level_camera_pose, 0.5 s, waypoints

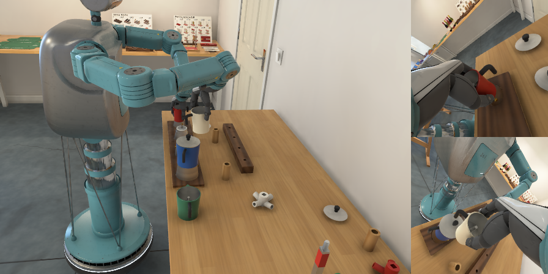R 7 450 1008, 0 100 0, -55 0 83, 64, tips 15 10 124, 21 92 127, 4 85 125. L -101 663 1435, 0 100 0, 52 0 -86, 39, tips 24 -19 123, 20 -75 124, 3 -72 123. Base. Camera 1532, 2 48 88, 100 -5 0
R502612502500600500445500583064t500500500i500500500m500500500 L475666609500600500552500414039t500500500i500500500m500500500 B500500500

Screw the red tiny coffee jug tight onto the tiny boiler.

R502612502499600500445500584050t499508500i500501500m500492499 L475666609500600500552500414024t497466490i500521495m501510498
